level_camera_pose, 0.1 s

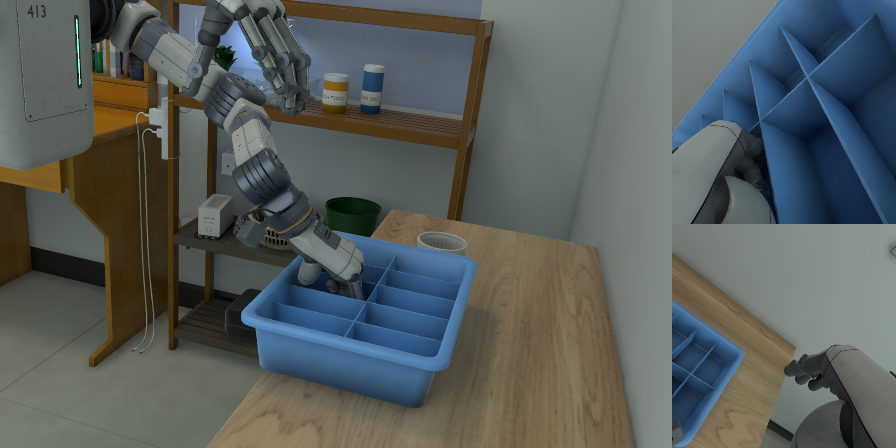R -84 110 654, 0 100 0, 95 0 -30, 96, tips 15 -12 123, 21 106 124, 4 106 125, -13 107 122, -28 104 102. L 32 437 812, 5 98 18, -98 1 21, 24, tips 15 -20 124, 15 -73 126, 6 -43 74, -10 -40 66, -21 -39 60. Camera 460, 3 35 94, 100 -9 0
R479527413500600500595500470096t500500500i500500500m500500500r500500500l500500500 L508609453505598518402501521024t500500500i500500500m500500500r500500500l500500500

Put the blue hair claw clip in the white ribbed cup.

L508609453505598518402502521007t500495499i500503499m500500497r500500497l500500497
